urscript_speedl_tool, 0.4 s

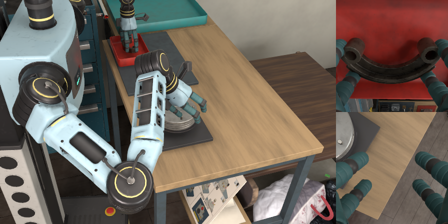R 78 685 814, 48 85 23, 72 -24 -65, 50, tips 19 -33 131, 19 33 131, -19 33 131, -19 -33 131. L -154 829 1435, 0 100 0, 31 0 -95, 93, tips 20 53 131, 19 -56 131, -19 -45 132, -19 41 133. Base. Camera 887, 1 65 76, 100 -2 0

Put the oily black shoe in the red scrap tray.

speedl(in_tool([-0.001, 0.000, -0.001, 0.00, 0.00, 0.00]), a=5) # right
rq_move(142) # right
set_thumb([0.000, 0.000, 0.000]) # right
set_index([0.000, 0.000, 0.000]) # right
set_middle([0.000, 0.000, 0.000]) # right
set_ring([0.000, 0.000, 0.000]) # right
speedl(in_tool([-0.001, -0.001, 0.028, 0.02, -0.01, -0.02]), a=5) # left
rq_move(76) # left
set_thumb([0.000, 0.000, 0.000]) # left
set_index([0.003, 0.000, 0.000]) # left
set_middle([0.003, 0.000, 0.000]) # left
set_ring([0.003, 0.000, 0.003]) # left
set_base([0.000, 0.000, 0.000])
